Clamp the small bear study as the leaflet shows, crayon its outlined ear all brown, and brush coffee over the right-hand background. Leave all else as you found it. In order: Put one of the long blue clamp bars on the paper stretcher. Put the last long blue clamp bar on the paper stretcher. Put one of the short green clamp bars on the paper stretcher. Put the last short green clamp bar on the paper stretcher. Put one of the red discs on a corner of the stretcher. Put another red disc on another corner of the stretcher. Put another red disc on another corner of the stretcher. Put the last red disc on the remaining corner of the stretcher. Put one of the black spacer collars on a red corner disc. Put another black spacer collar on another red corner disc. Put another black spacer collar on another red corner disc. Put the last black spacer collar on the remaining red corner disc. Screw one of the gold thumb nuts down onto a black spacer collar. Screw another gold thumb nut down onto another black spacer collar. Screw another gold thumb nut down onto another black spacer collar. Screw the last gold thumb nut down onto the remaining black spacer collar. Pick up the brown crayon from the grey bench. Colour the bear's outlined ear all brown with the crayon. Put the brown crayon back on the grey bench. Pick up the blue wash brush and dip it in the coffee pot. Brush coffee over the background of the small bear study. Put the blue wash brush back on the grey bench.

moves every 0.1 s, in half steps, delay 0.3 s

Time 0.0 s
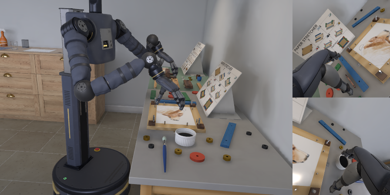C518 R531590508500600500594500465096t515488623i521606624m504606625r487607622l472604602e437575499 L535576611500600500406500535096t515512623i521394624m504394625r487393622l472396602e508566691

hold
B497500495
B490500483
B480501467
R492496498 L494496499 B471501452
B463502441
L496498500 B459502434
B457503430
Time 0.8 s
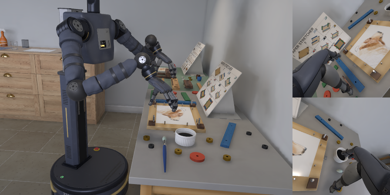C518 R519590503499600500591501459096t515488623i521606624m504606625r487607622l472604602e428575499 L530577606499600500409499541096t515512623i521394624m504394625r487393622l472396602e508566688

L500500500 B457503432
R500500500 B460502437
B467502448
L503500502 B475501459
R505502499 B484501475
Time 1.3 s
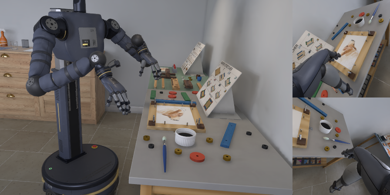C518 R469590491500600500578500438096t515488623i521606624m504606625r487607622l472604602e381575510 L504576588500600500422500562096t515512623i521394624m504394625r487393622l472396602e505567673

R507502500
R506502501 L504502500
hold
hold
hold
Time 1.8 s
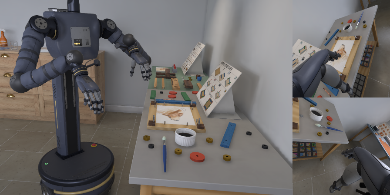C518 R447590490500600500571500430096t515488623i521606624m504606625r487607622l472604602e358575520 L493576583500600500429500570096t515512623i521394624m504394625r487393622l472396602e502566666

L499500502
hold
hold
hold
hold
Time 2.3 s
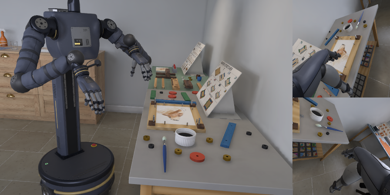C518 R448590491500600500571500430096t515488623i521606624m504606625r487607622l472604602e358575520 L493576583500600500429500570096t515512623i521394624m504394625r487393622l472396602e502566667

hold
Lr500502501
Li501500500m501500500r500525500l501510505
Li502500500m502500500r501555484l504540505
Li502500500r502559458l507562483
Lr502537446l506551456
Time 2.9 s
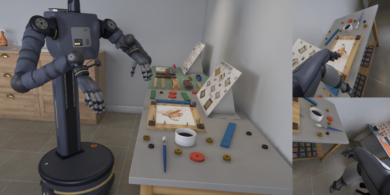C518 R448590490500600500571500430096t515488623i521606624m504606625r487607622l472604602e358575520 L494576583500600500429500570096t515512623i521394624m504394625r487393622l472396602e502566667

Lr501512463l503524457
Lr501501485l500502474
Lr500500496l500500494
L507502504500502500500t500495501i501508501m500505500r500500498l500499496
L530516516500512500500t500488501i501515501m500512500r500500499
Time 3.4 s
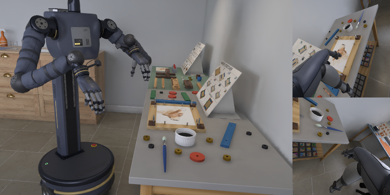C518 R448590490500600500571500430096t515488623i521606624m504606625r487607622l472604602e358575520 L494576583500600500429500570096t515512623i523394624m506394625r490460570l479462569e502566667

L557530529500524500500t500488501i500514501m500512500
L579540543500534500500t500487500i500511500m500512500
L591544550500538500500t500488500i500511500m500512500
L593546551498538499500t500488500i500509500m500512500
L594546549497538501500t500494500i500504500m500505500
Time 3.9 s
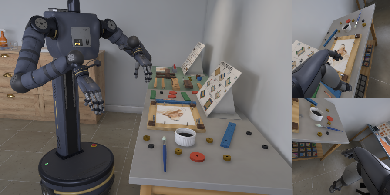C518 R448590490500600500571500430096t515488623i521606624m504606625r487607622l472604602e358575520 L500580586500600501435499576081t515502624i524408626m506404625r490460566l478461560e502563677

L594548549499538502500t500496500i500502500m500504500
L595548547498538499500t500493500i500504500m500503500r500500499l501500499
L594552549498538499500t500499500i500501500m500502500r500501500l501500500
L592554548498538499500t500493499i500504499m500504499r500500499l501500499
L589554546500538500500t500502500i500498500m501500500r500500501l500500501
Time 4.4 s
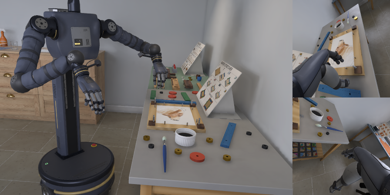C518 R448590490500600500571500430096t515488623i521606624m504606625r487607622l472604602e358575520 L524592599499600501466499594055t515488624i524419626m506417625r490460566l478461560e501546700

L582556542501534498500i500498500
L560552531499528497500
L539544521499518497500
L519524511501508498500
hold
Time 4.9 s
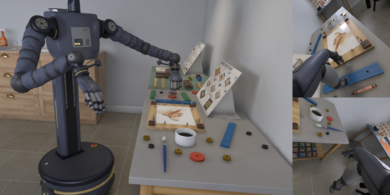C518 R448590490500600500571500430096t515488623i521606624m504606625r487607622l472604602e358575520 L549606612499600500500500600050t515485624i524420625m507420625r490460566l479461560e502549696

hold
L500500500500500500500
L500500500
hold
L500502500
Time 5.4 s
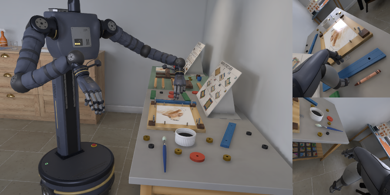C518 R448590490500600500571500430096t515488623i521606624m504606625r487607622l472604602e358575520 L554612615500600500508500600052t515486624i524420625m507420625r490460567l479461560e503553692

L501518503
L501534503500502500500
L501538503
L500532500
L498518499
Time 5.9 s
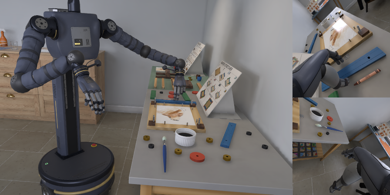C518 R448590490500600500571500430096t515488623i521606624m504606625r487607622l472604602e358575520 L554615615500600500508500600052t515486624i524420625m507420625r490460567l479461560e502553692

hold
hold
hold
Lt500499500i500501500m499501500
Lt500495500i500505500m499505500
hold
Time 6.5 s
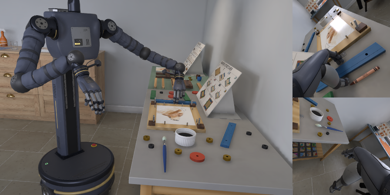C518 R448590490500600500571500430096t515488623i521606624m504606625r487607622l472604602e358575520 L554620615500600500509500600052t515486624i524420625m507420625r490460567l479461560e502556690

Lt500495500i500505500m500505500
Lt500496500i500505500m500505500
Lt500496500i500505500m500505500
Lt500496500i500505500m500505500
Lt500496500i500505500m500505500
Lt499500500i500501500m500501500
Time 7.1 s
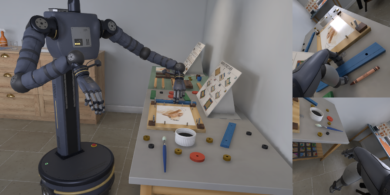C518 R448590490500600500571500430096t515488623i521606624m504606625r487607622l472604602e358575520 L554620615500600500509500600038t515480624i524427625m506427625r490460567l479461560e502556690

Lt500492498i499504499m500503498r500500498l500500499
Lt501484496i499507498m500506497r500500497l501500497
Lt502479495i499509498m500509497
Lt502481495r500500497l501500497
L496474495500496500500t502480495i499511497m500510497r500500497l501500497
L490436485500488500500r500500497
L481410465501474498500r500500497l500500498
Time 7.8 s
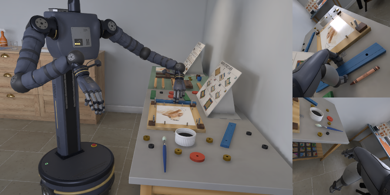C518 R448590490500600500571500430096t515488623i521606624m504606625r487607622l472604602e358575520 L554621615500600500509500600031t515477624i524430625m506430625r490460564l479461558e502556690

L464408444500456500500r500500497l500500498
L454422428500446500500
L453438423500442500500i499510498r500499498l500499498
L453452423499442502500
L453462423499440502500
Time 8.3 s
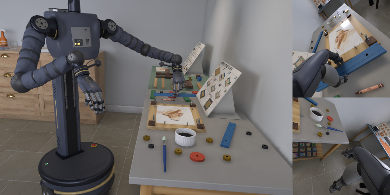C518 R448590491500600500571500430096t515488623i521606624m504606625r487607622l472604602e358575520 L550604608500600500490500599031t515477624i524431625m507431625r490460560l479461554e503550695

L454470424500440500500r500499499l500499499
L454476424498440499500
L454484424498440499500
L454494424500440500500r499499499l500499499
L454506424500440500500
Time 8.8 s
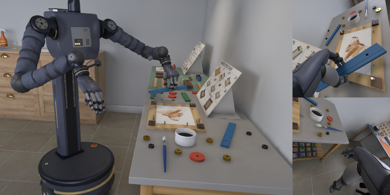C518 R448590491500600500571500430096t515488623i521606624m504606625r487607622l472604602e358575520 L538593590500600501444499583031t515477624i524431625m507431625r490459558l479460552e505555684

L453518423502442501500
L453542426502444501500
L456570429500446500500
L468584448501460498500
L483584474503478499500
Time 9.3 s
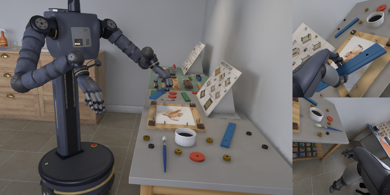C518 R448590490500600500571500430096t515488623i521606624m504606625r487607622l472604602e358575520 L525591567500600500407500536031t515477624i524431625m507431625r490458556l478458551e501568653

L495560492
L497528501
hold
hold
hold
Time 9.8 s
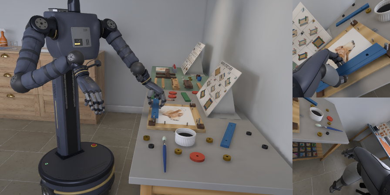C518 R448590490500600500571500430096t515488623i521606624m504606625r487607622l472604602e358575520 L518609555500600501400500507031t515477624i524431625m507431625r490458556l478458551e490576637

L499500502498498499500
L496500502497498498500
L496502502
L497504501
L500510500t503480495i498510497r500499499
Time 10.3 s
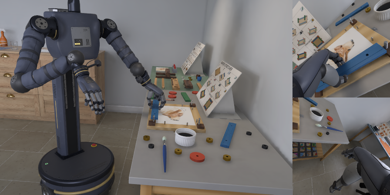C518 R448590490500600500571500430096t515488623i521606624m504606625r487607622l472604602e358575520 L518611556501600500400501506031t515477624i524431625m507431625r490458556l478458551e489576637

L500516500e502500501
L500520500e501500503
L500516500
L500510500
hold
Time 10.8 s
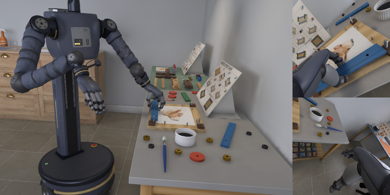C518 R448590490500600500571500430096t515488623i521606624m504606625r487607622l472604602e358575520 L518613556501600499400501506031t516477624i524431625m507431625r490457556l478458551e489577638

hold
hold
L500498500499498502500t501490498i499505499m499505499
Lt500499500i500501500m500501500
L499500502t500501500i500498500m500499500
Lt500502500i500497500m500497500
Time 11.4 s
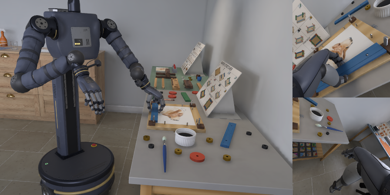C518 R448590490500600500571500430096t515488623i521606624m504606625r487607622l472604602e358575520 L518616556501600499400501506031t516477624i524431625m507431625r490457556l478458551e488577638

Lt500503500i500496500m500496500
Lt500507500i500493500m500492500r500501502l500501501
Lt500507500i500492500m500492500r500502506l501503503
Lr500501504l500501504
Lr500501503l500501503
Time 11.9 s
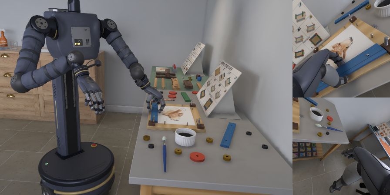C518 R448590490500600500571500430096t515488623i521606624m504606625r487607622l472604602e358575520 L517616556500600499400500505037t515480624i524428625m506428625r490457556l478458551e488577638

Lt500497500i500501500m500501500r500501506l501501506
L500502500t500492500i500503500m500503500r500501505l501501504
Lt500498500r500500504l501500504
Lt500494499i500503500m500503499l500500501
L500498500t500502500i500501500m500501500l500500501
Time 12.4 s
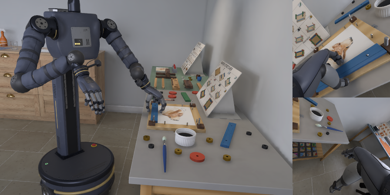C518 R448590490500600500571500430096t515488623i521606624m504606625r487607622l472604602e358575520 L518616556500600499400500505051t515486624i524420625m506420625r490459561l478460555e488577638

L500488500i500499500m500499500
L501474505500502500500i500499500
L509452531500512500500m500499500
L520432561500524500500
L528426586500536500500
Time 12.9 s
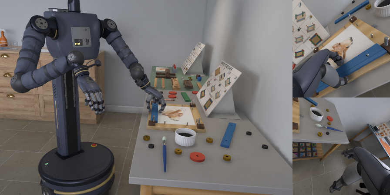C518 R448590490500600500571500430096t515488623i521606624m504606625r487607622l472604602e358575520 L518615556500600499400500505044t515482624i524423625m506423625r490460566l478461559e488577638

L533428601502542501500e552456624
L534434607502544501500e547442635
L534438604502544501500
L527450591502538501500
L522462569502530501500
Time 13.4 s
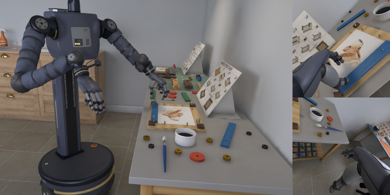C518 R448590490500600500571500430096t515488623i521606624m504606625r487607622l472604602e358575520 L523598573500600499404501530046t515483625i524423625m506422625r490460566l478461560e498571659

L512480538500516500500
L504492512
hold
hold
B501500500
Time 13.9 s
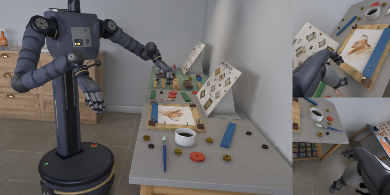C518 R448590491500600500571500430096t515488623i521606624m504606625r487607622l472604602e358575520 L529587593500600500417500556046t515483625i524423625m506422625r490460566l478461560e503557686

B506500495
B515500485
B527499471
R501504494 L504504493 B538498455
B548497445
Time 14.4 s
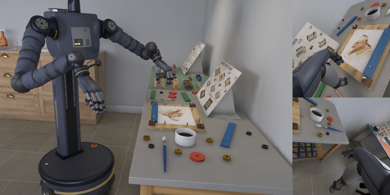C518 R449590490500600500571500430096t515488623i521606624m504606625r487607622l472604602e359575519 L530586594500600499417501556046t515483625i524423625m506422625r490460566l478461560e504556686

R499504495 L500502493 B556496439
B561495435
L499500497 B565494433
B567493434
B567493436
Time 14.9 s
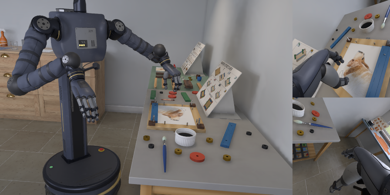C518 R445590467500600500562500422096t515488623i521606624m504606625r487607622l472604602e360575508 L539586560500600499425501566046t515483625i524423625m506422625r490460566l478461560e524557655

B564494442
B559494449
B552495455
B544496465
L500498504 B534496476
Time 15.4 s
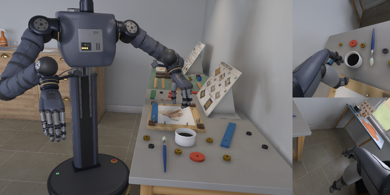C518 R429590431500600500542500409096t515488623i521606624m504606625r487607622l472604602e355575491 L541587498500600500443500582046t515483625i524423625m506422625r490460566l478461560e549557595

B523497484
R502496504 L500498507 B511497495
B503497504
B499497508
B499497513
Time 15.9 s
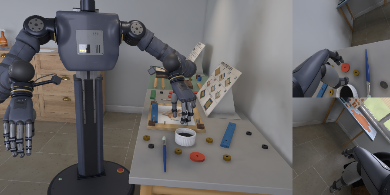C518 R415590410500600501529501404096t515488623i521606624m504606625r487607622l472604602e351575480 L536587462500600500454500589046t515483625i524423625m506422625r490460566l478461560e557557557

B500497519
L501500498 B500497527
R502500501 B500497536
L502498504 B500497543
R503498502 B500497549
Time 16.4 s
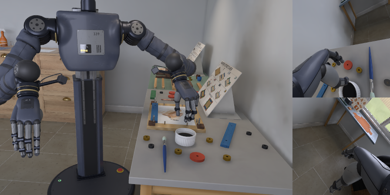C518 R421590410500600500533500405096t515488623i521606624m504606625r487607622l472604602e355575476 L540586466500600499451500587046t515483625i524423625m506422625r490460566l478461560e558556562

B500497555
L500500500 B500497560
B500497565
L501500503 B500497569
L501500503 B500497573
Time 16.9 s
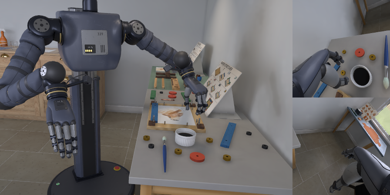C518 R448590411500600500549500413096t515488623i521606624m504606625r487607622l472604602e371575465 L555586488500600500437500577046t515483625i524423625m506422625r490460566l478461560e556556585

B499497577
R502500501 B500497580
B500497581
B500497583
B501497584
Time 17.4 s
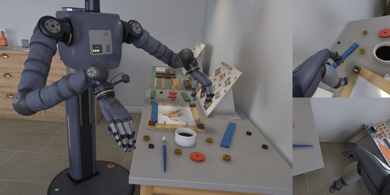C518 R488590422500600500570500429096t515488623i521606624m504606625r487607622l472604602e398575454 L570587525500600500418500558046t515483625i524423625m506422625r490460566l478461560e545556618

B501497583
B502497584
B502497583
B503497582
B503497580
